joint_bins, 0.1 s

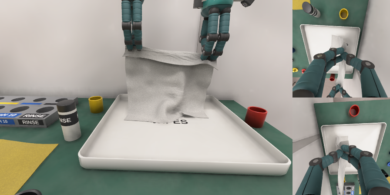R joints 114 56 -80 84 -78 91 55, 557 -154 981, 0 -1 -100, -100 3 0, 0, tips 0 -4 141, 12 7 145, -12 5 145. L joints 122 38 -82 70 -75 92 56, 562 28 1005, 1 0 -100, 100 -5 1, 0, tips 0 8 142, 12 -1 145, -12 -1 144. Torso joints 427. Base. Head 0 20. Camera 195 0 1001, 94 0 -34, 0 -100 0

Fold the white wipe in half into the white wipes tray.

131 131 130 133 131 131 131 0 128 128 128 128 128 128 128 128 128 131 131 130 134 130 130 132 0 128 128 128 128 128 128 128 128 128 128 128 128 128 128 128
